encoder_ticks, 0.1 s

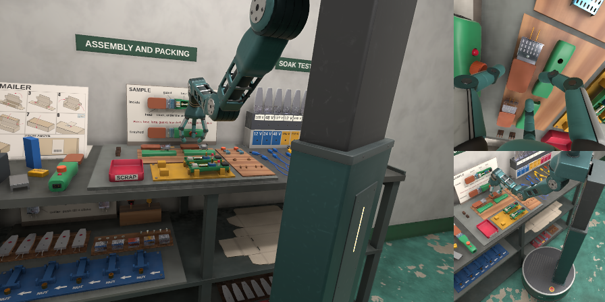R joints 19 39 68 -12 -69 -162, 613 -209 75, 0 0 -100, -80 60 0, 71, tips 0 -56 153, 24 14 152, -41 24 153. Torso joints 666. Base. Camera -313 537 357, 67 -70 -27, -70 -71 8
2269,2497,2827,1917,1257,201,71,0,-56,153,24,14,152,-41,24,153,666,0,0,2048

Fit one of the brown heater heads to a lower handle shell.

2267,2490,2808,1912,1284,202,71,0,-56,153,24,14,152,-41,24,153,666,0,0,2048
